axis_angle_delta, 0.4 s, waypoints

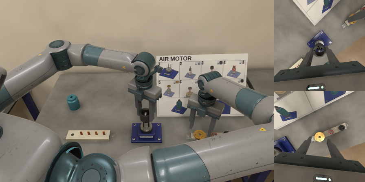R 543 -438 910, 0 0 -100, -27 -96 0, 70. L 499 -206 976, 0 0 -100, -30 -96 0, 52. Base. Camera -98 -412 1654, 71 28 -65, 32 -94 -6

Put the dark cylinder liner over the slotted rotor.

right position: 0.0 0.0 0.0
left position: 0.0 0.0 -1.0; gripper: 4.1
base: 0.0 0.0 0.0
